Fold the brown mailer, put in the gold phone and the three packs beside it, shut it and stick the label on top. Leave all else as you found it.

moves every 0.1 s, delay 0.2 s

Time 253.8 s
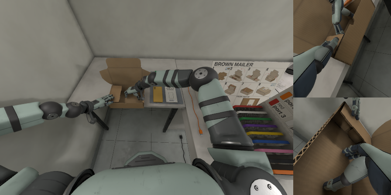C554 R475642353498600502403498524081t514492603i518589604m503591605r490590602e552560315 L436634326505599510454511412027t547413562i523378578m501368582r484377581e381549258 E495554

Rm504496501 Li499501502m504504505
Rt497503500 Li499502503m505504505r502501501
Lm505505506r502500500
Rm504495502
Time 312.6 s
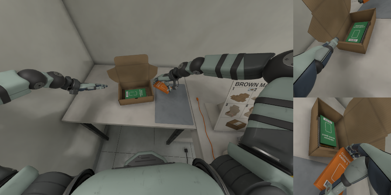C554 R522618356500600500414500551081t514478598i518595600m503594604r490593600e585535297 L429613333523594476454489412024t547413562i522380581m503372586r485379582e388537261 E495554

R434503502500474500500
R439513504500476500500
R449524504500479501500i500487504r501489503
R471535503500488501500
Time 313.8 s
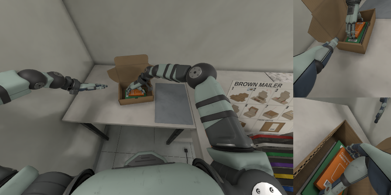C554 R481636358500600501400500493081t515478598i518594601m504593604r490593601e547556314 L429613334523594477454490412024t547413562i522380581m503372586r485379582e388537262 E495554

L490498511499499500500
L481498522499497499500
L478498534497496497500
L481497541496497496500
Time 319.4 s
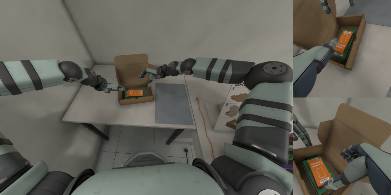C554 R499605359448584486452485587070t513496604i517578605m503578605r489578602e589548301 L460614332507595468458474413025t547413562i523379581m504371585r485379582e406529277 E495554

R539493495485538515500t500507501i500496501m500498500e525502478 L508535506
R539494493484538515500t500503500i501500500m501500500e520501480 L501529504
R536494493483537514500m500501500e513498485 L500520503
R529495497481535515500i500502500m500501500e502492494 L499511500r500501501
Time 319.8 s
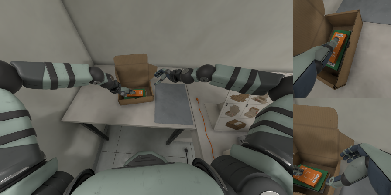C554 R516602359427568505509502600061t513502605i517575605m503575605r489576602e603550290 L469628336503594467457471414025t547413562i523379581m504371585r485379582e416536289 E495554

R519496504477531516500t500499500e492488503 L498508498r499501501
R505497516471525517500e482487514 Lm498503504r499501501
R494497523467520519500 Lm498504505
R488496525465518521500 Lm497504505r499501502
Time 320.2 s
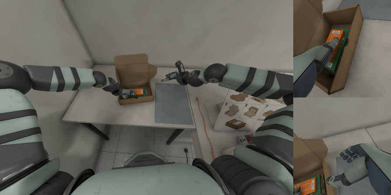C554 R529599359421556526551536578060t513504604i518576605m503576605r489576602e606548288 L470632339504595470457475413026t547413562i523379581m505368581r486377580e416539292 E495554

R486494524465518521500 Lm497505506
R485491523466517521500
R483490522466517521500 Lm497506507r499502503
R482488522466517521500 Lm496506507
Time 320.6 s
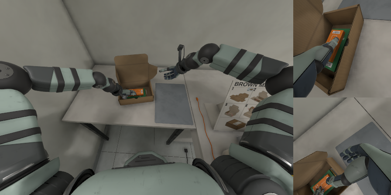C554 R525598369414544525550580533060t513503605i517576606m503576605r489576602e595545297 L470633338505596471457476413026t547413562i523379581m505368582r486377580e416539292 E495554

R482487522466517521500 Lm496506507r498502503
R482486522467517521500 Lm496507508r498501501
R483485520471516519500e445510517 Lr498502502
R489488512482510512500 Lm496507508r499502502
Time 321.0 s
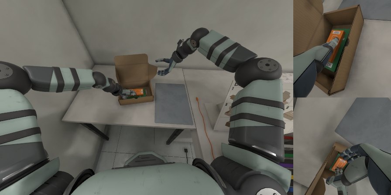C554 R518592379409530529524594478060t513503605i517576606m503576605r489576602e577546307 L470633338505596472457476413026t547413562i523379581m505369582r485377581e415539292 E495554

Lm496508509r499502502
R501499500 Lm496508509r498501501
Lm496508509
Lm496508509r499500500
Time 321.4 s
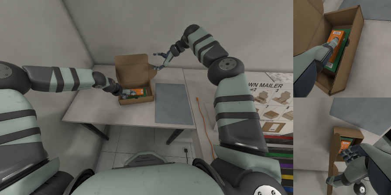C554 R513588384409523535502586449060t513503605i517576606m503576605r489576602e562549311 L470633338505596472456477413025t547413562i523379581m504370584r485379583e416539291 E495554

Lm496509509
Lr499500499
R499501500
Lr499500499
Lr499500498
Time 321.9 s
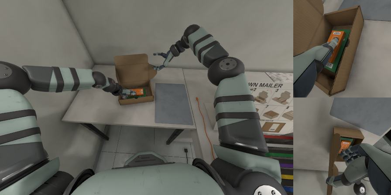C554 R513588384409522535502586450060t513503605i517576606m503576605r489576602e562549311 L470632339505596472456477413025t547413562i523379581m504370585r485379583e415539291 E495554

R499500499 Lr500500498
Lr500500498
R492500499 Lr500499497
R477501499 Lm497509509r499498496
R465501498t500503500i500498500m500497500r500496500 Lr499498495
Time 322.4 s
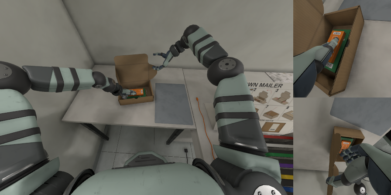C554 R512588384409522535502586450060t513503605i517576606m503576605r489576602e562549311 L470632339505596472456477413025t547413562i523379581m504370585r485379583e415539291 E495554

R461500496499500500500t500506500i500494500m500493500r500493500 Lm497510509r499497494
R469500493502498499500t500509500i500491500m500490500r500490500 Lr499497493
R485501488507495498500t500511500i500490500m500490500r500495500 Lm496511510r500499497
R499501484512492498500t500504500i500496500m500495500r500495500 Lr501499500
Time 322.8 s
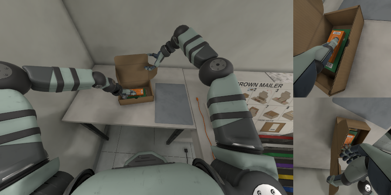C554 R499588383409523535502586449052t513507605i517572606m503571605r489571602e555550312 L470633339505596472456477413025t547413562i523379581m504370584r484377579e416539291 E495554

R505500482514491497500t499497500i500495500m500496500r500496500 Lm495510510r501500502
R504500482514491496500t499502500i500498500m500499500r500494500 Lm495511511r501502504
R503499482514491497500t500511498i500494499m500498499 Lm496511512
R502500485517490496500t501519496i500491498m500496498 Lm496512512r500502503
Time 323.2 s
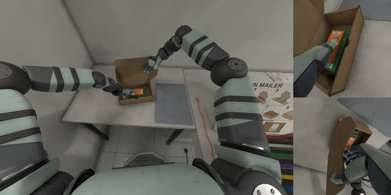C554 R497589377406521528511593465041t513511605i517565606m504563605r489564602e565550311 L470633339505596472456477413025t547413562i523379581m504370584r485376578e415539291 E495554

R502502490523489495500t500512498i500494499m500498499 Lm496512512
R501503494529489494500t499502500m500497500r500498500
R501503496532489494500m500498501r500495500 Lm496512512r500501501
R501504497533491494500m500501501r500503500 Lr500501501
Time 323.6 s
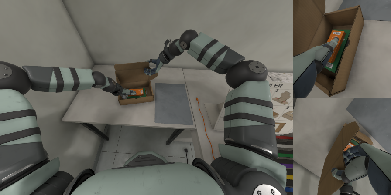C554 R498589371404520519520598496024t515524603i517561605m504560604r489561602e577550308 L470632339505596472456477413025t547413562i523379581m504370584r485378581e415539291 E495554

R500505496534494496500i502499500 Lm496513512
R499506495535496498500t496499500i502500500 Lr500501501
R499507495535497498500i502501500e522520492 Lm496513512
R498508496535498497500t495497501m500501500e518524494
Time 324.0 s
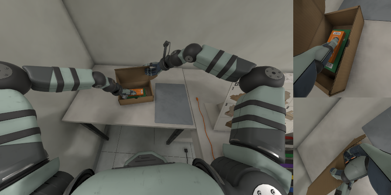C554 R499591369403518517524586544025t517522603i516559605m504561605r489562602e587552304 L470632339505596472456477413025t547413562i523379581m504371585r485378581e415539291 E495554

R497509496535500494500i501503501 Lr500501501
R497512497534501492500t493496501 Lm496513512
R495516499532501490500
R496520502521506491500 Lr500500501
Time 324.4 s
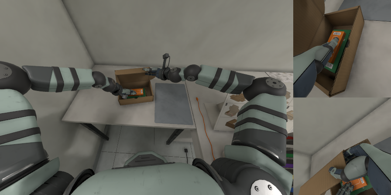C554 R498594368404514523527553581026t520522604i516559605m504562605r489563602e595560301 L470632339505596472456477413025t547413562i523379581m503371585r485379582e415539291 E495554

R497521505502515494500t493496500 Lm497513512
R498519508486521500500i501501500m500496500r500490500
R498515510478522505500t493499500i501501500e470496517 Lr500502502
R499515511474521508500 Lr500503503
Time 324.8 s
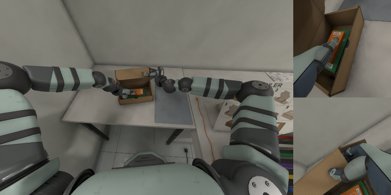C554 R498600370410517540543534583030t520518604i517559605m504562605r489563602e593566303 L470632339505596472456477413025t547413562i523379581m503371585r485378582e415539292 E495554

R500515512472520510500t494501500i500503500m500504500r500507500 Lr500502502
R499513515474518511500t493502500r500508500 Lr499500500
R499508511484511507500t493504500r500507500 Lr499499499
Rt494506499
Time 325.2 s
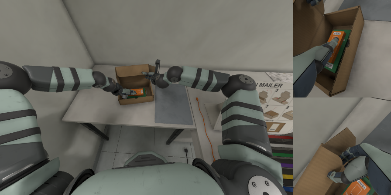C554 R499605374421524557556566550036t516512605i518561605m503560605r489558602e582564309 L470632339505596472456477413025t547413562i523379581m503371585r486379583e415539292 E495554

R500502501498501499500t495507499 Lm497513513
R500501501t497507499 Lr500501501
Rt498507499
R500500500500500500500t499508499 L500500500500500500500m497512512
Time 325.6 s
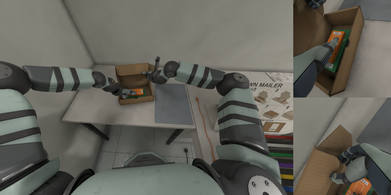C554 R498606377424526559556572540037t510513604i518562605m503563605r489563602e577564311 L470632339505596472456477413025t547413562i523379581m504371585r485378582e415539292 E495554

Rt500508499 Lr500500499
Lm497512510r500500499
Rt501507500 Lm498510508
Rt502507500
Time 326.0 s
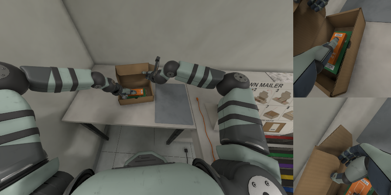C554 R498606376424526559556572540035t510515604i518562605m503563605r489563602e578563310 L471632339506597475456480413023t547413562i523379581m503375591r485379582e415539290 E495554

Lm499509507
Rt502506499 Lm499508506
R500503505496503501500 Lm499507505
R501505511491505503500t502505499 Lm499506505
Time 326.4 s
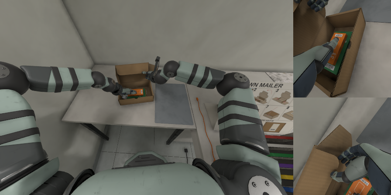C554 R498606376424526559556572540033t511517605i518562605m503563605r489563602e578563310 L471631339506597474456480413022t547413562i523379581m502376591r485379582e415538291 E495554

R500504509492505503500t502504499 Lm500505504
Lm500505504
R501500500 Lm499504503
R501500500t501504500 Lm499503503
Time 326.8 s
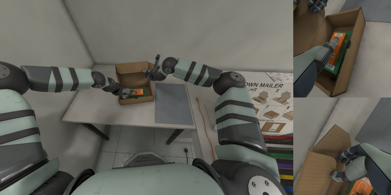C554 R498608379426529561556577531033t512517604i518562605m503563605r489563602e575563311 L471632339506596474456479413023t547413562i523379581m503375590r485379582e415538291 E495554

Lm499503503
Rt501503500 Lm499503503
R500499499 Lm499502502
R504494492503497497500 L499505498
R509487483507494493500 L499508498m500502502
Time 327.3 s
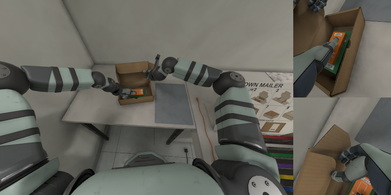C554 R499608379426529561556577530033t513517605i518562605m503563605r489563602e574563311 L470632339506596474456479413023t547413562i523379581m503374588r485379582e415538291 E495554

R514479478511492491500 L499507497m499502502
R519475477514490489500 Lm499502503
R525473484517489490500t501501499
R529472493519488492500t500499500 Lm499503503
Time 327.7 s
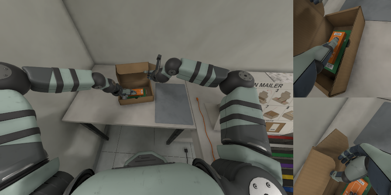C554 R502602374424530558559569542032t513518605i518562605m503563605r489563602e580560309 L471633339506597475456480412024t547413562i523379581m504372586r485379582e415539291 E495554

R528485498517488493500t499497500 Lm498503503
R523504499513489494500e535521479
R519516499511489494500 Lm498503504
R518518500511488494500 Lr500499500
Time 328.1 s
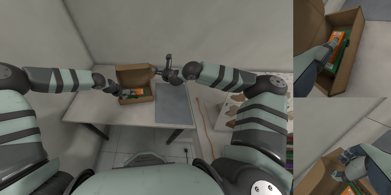C554 R513592369419526552558547567032t513518604i518562605m503563605r489563602e596559300 L470633339506597475456480412025t547413562i523379581m504371585r485379581e415539291 E495554

R520520507514486493500
R522522517517484493500 Lr500501501
R516519530516486494500 Lr500501501
R507512539513489496500 Lm498505506
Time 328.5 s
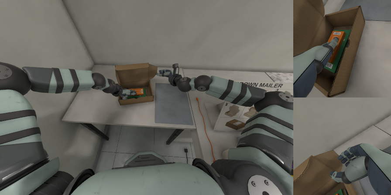C554 R521600370413526542548529582033t513517604i518562605m503563605r489563602e608569291 L470633339506597475456480412025t547413562i523379581m504370584r485377581e415539291 E495554

R499505529508494498500 Lr500501501
R498501512
Lm498506506
R500499499500500500500 Lm498506506
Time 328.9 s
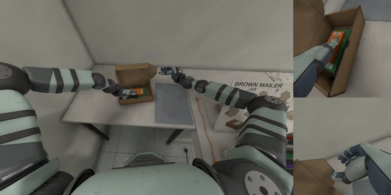C554 R525606382409525532536511593033t513517604i518562605m503563605r489563602e605574293 L470633339506597475456480412025t547413562i523379581m504370585r485378581e415539291 E495554

hold
R499500500 Lm499505505
R492501507
R482502514
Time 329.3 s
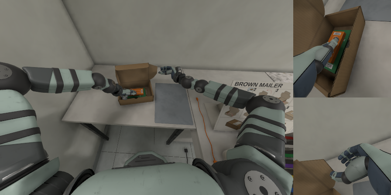C554 R524606383409525532535510593033t513517604i518562605m503563605r489563602e605574293 L470633339506597475456480412025t547413562i523379581m504371585r485378582e415539291 E495554

R473502510
R470501500e483506513
R479500486 L498504497m498506506
R491501474
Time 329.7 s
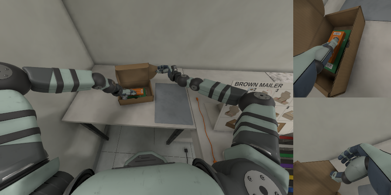C554 R518606387408525532535510593033t513517604i518562605m503563605r489563602e600575298 L470633339506597475456480412025t547413562i523379581m504370584r485378582e415539291 E495554

R500501469 Lm498506507
R501502468 Lm498505506
R496503469 Lm498506507r500501501
R489504471
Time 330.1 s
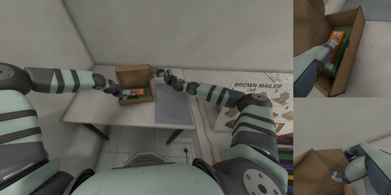C554 R513608378409525532536510593033t513517604i518562605m503563605r489563602e601577297 L470634339506597475456480412025t547413562i523379581m504371584r485378582e415540291 E495554

R480501478 Lm498507507
R472499487m500498500r501497499 Lm498507507
R468495498m500497500
R468494508
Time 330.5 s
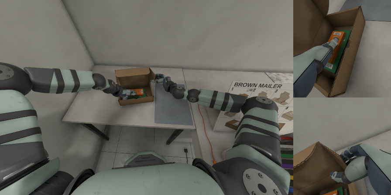C554 R509609367409525533536510593035t513517604i518564605m503565605r489564602e603578295 L470634339506597475456480412025t547413562i523379581m504371585r485379582e414540291 E495554

R471494517i500496500r500501500
R474496522i500496500m500501500e475502517
R480498526m500501500 Lm499507507
R485501527
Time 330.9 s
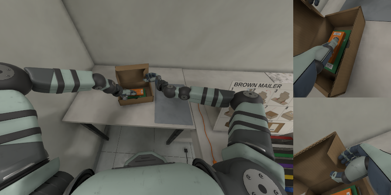C554 R497607369409525532536510593033t513517604i517563605m503562605r490562602e594577302 L470634340506597475456480412025t547413562i523379581m503371585r485379582e415540292 E495554

R491500519i500501500
R497501508 Lm499507508
R500500501i500501500
Ri500501500
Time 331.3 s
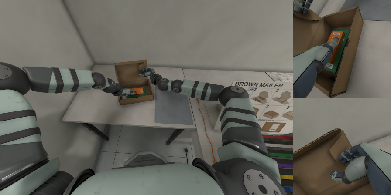C554 R491606379409525532535510593032t513517604i517561605m504561605r490563602e586577307 L470633340506597475456480412025t547413562i523379581m503370584r485379582e415539291 E495554

Rm500504500 Lr500501502
Rm500504501 Lm500509510
Rm500505501
Lm501510510r500502502
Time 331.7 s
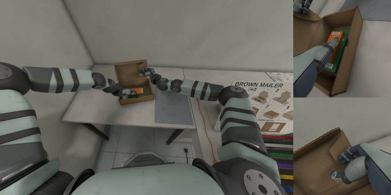C554 R491606379409525532535510593032t513517604i517562605m504560605r490563602e586577307 L470633340506597475456480412025t547413562i523379581m503370584r485378582e415539291 E495554

Lm501510510r500503503
Rm499505501 Lr500502502
Lm501508508r500499500
Lm501508508
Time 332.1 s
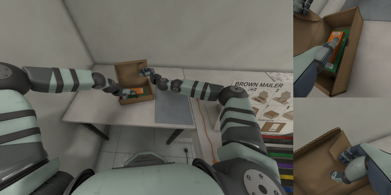C554 R491606379409525532535510593033t513517604i517562605m504561605r490563602e586577307 L470633340506597475456480412025t547413562i523379581m503371585r485379583e415539291 E495554

Lm501509509
R507499492500498500500
R518498478500496500500
R531497470502496499500m500503500 Lm500510510r500499499
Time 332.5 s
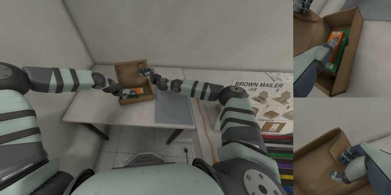C554 R491606379408525532535510593034t513517604i517562605m503563605r490563602e586577307 L470633340506597475457480412025t547413562i523379581m504370585r485379583e415539291 E495554

R539498468505497497500m501500500 Lr499499499
R533499462511498493500m501497499e535504472
R517499452518498488500e525514476 Lr499500499
R502497455522496485500e513514486 L490498493496499498500r500500499
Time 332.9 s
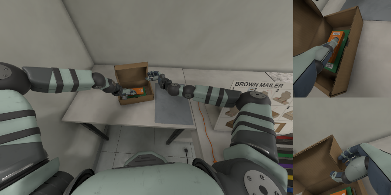C554 R504605367408526529531504595035t513517604i517562605m503565606r490563602e599575299 L470633340506597475457480412025t547413562i523379581m503371585r485378582e415539291 E495554

R492494468524492484500m500499500 L477487488495496493500
R486493479524488484500 L466477484495494489500m500509508
R484492482523487483500 L461469483496493486500m500502501
R486492482523487483500 L461466483497492485500m500494494
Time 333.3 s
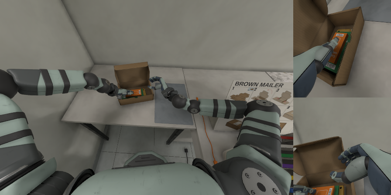C554 R505604351412536532520468593033t513517604i517562605m504563605r490563602e606580291 L465629336514595472459480411021t547413562i523379581m504379593r485380584e409539287 E495554

R487492483524487483500 L461465483497492485500m500492493
R488492484523487483500 L465468491498493486500
R489493485523487483500 L470471505500493488500m500497496
R490493487523487484500 L479477524502495491500
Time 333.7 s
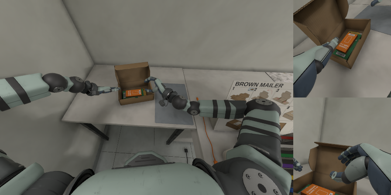C554 R499601344417547530492437577033t513517604i517562605m504563605r490563602e606579292 L449615330537589472465485407024t547413562i523379581m504373588r485380584e390540268 E495554

R490493487523487484500 L490484541503497495500
R490492488523487483500e499488501 L497489551505498497500
R491491488523487483500 L500490554506498498500m499500500
R494493491517491488500 L502490552506498498500
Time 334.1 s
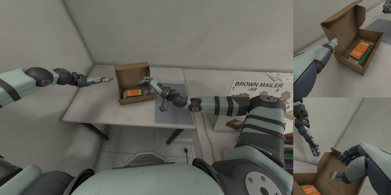C554 R495598339424556532462421548033t513517604i517562605m504563605r490563602e606574293 L442606343549584478470492405024t547413562i523379581m504372585r485380584e387542264 E495554

R497496494508496494500 L507491550506499498500m500500501
L521494540504499498500
L539497525502499499500e524508527
L544499513
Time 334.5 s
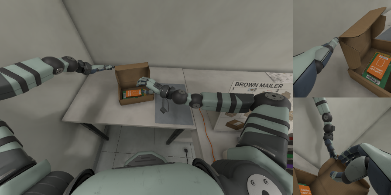C554 R493597336429560536446420527033t513517604i517562605m504563605r490563602e606570293 L444603365552584485472500404025t547413562i523379581m504371586r485380584e396544278 E495554

L536499506
L522499503m500500499
hold
hold
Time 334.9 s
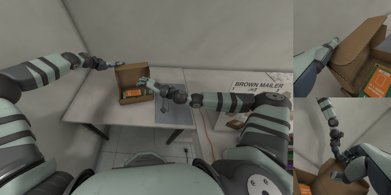C554 R493596336429560536446420527033t513517604i517562605m504563605r490563602e605570293 L460603371552584486472501404024t547413562i523379581m504372586r485380584e405545288 E495554

L499499499m500499500
hold
hold
hold
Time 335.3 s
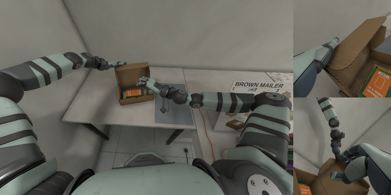C554 R493596336429560536446420527033t513517604i517562605m504563605r490563602e606570293 L461603371553584486473501404025t547413562i523379581m504371585r485380584e406545288 E495554

R500499499 L499499499
Lm500500499
hold
Lm500500499
hold
